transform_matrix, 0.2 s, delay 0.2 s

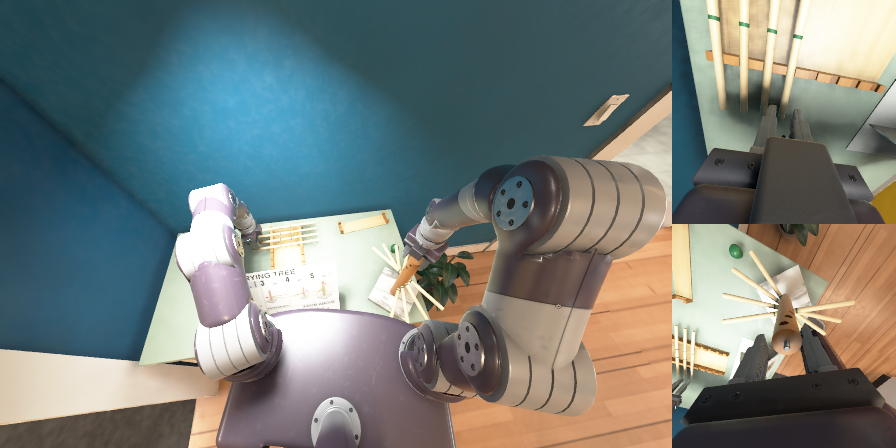R 325 -204 325, 1 0 -100, -66 -75 0, 47. L 476 390 76, -1 -1 -100, -97 -26 1, 23. Base. Camera 15 8 933, 57 4 -82, 8 -100 0
right matrix: 0.749 -0.662 0.008 0.325 -0.662 -0.749 -0.003 -0.204 0.008 -0.003 -1.000 0.325; gripper: 0.047
left matrix: 0.258 -0.966 -0.011 0.476 -0.966 -0.258 -0.013 0.390 0.010 0.014 -1.000 0.076; gripper: 0.023
base: 0.000 0.000 0.000

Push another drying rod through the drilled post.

right matrix: 0.749 -0.662 0.008 0.324 -0.662 -0.749 -0.002 -0.205 0.007 -0.004 -1.000 0.325
left matrix: 0.257 -0.966 -0.005 0.477 -0.966 -0.257 -0.006 0.390 0.005 0.006 -1.000 0.071
